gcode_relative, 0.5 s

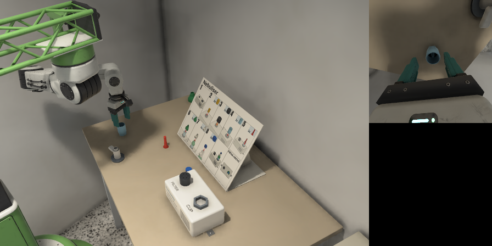R 553 176 841, 0 0 -100, -97 -23 0, 65. Base. Camera -74 -1001 1758, 53 61 -59, 73 -68 -5

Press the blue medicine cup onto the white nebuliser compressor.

G91 G1 X-7.0 Y3.1 Z-41.3 A0.6 B-0.4 C0.5 S55.8
